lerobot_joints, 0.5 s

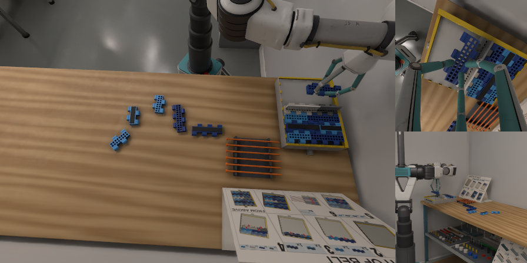R joints 89 36 -80 55 -96 95 -96, 691 -254 111, 0 2 -100, 42 -91 -2, 24, tips 0 -24 199, 14 8 199, -13 8 199. Torso joints 347. Base. Camera 511 -807 682, -19 28 -94, 84 54 0
{"j1.pos": 89.5, "j2.pos": 35.7, "j3.pos": -79.9, "j4.pos": 55.1, "j5.pos": -96.1, "j6.pos": 95.2, "j7.pos": -95.8, "grip.pos": 14, "thumb_x.pos": 0.0, "thumb_y.pos": -23.6, "thumb_z.pos": 199.2, "index_x.pos": 13.7, "index_y.pos": 8.1, "index_z.pos": 198.9, "middle_x.pos": -12.9, "middle_y.pos": 7.8, "middle_z.pos": 199.3, "t1.pos": 346.9, "forward.pos": 0.0, "left.pos": 0.0, "turn_left.pos": 0.0}

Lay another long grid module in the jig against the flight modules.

{"j1.pos": 87.7, "j2.pos": 33.9, "j3.pos": -80.6, "j4.pos": 52.2, "j5.pos": -97.2, "j6.pos": 92.5, "j7.pos": -101.9, "grip.pos": 5, "thumb_x.pos": 0.0, "thumb_y.pos": -12.6, "thumb_z.pos": 196.6, "index_x.pos": -1.7, "index_y.pos": -0.3, "index_z.pos": 192.4, "middle_x.pos": 3.2, "middle_y.pos": -1.7, "middle_z.pos": 192.7, "t1.pos": 346.9, "forward.pos": 0.0, "left.pos": -0.1, "turn_left.pos": 0.0}
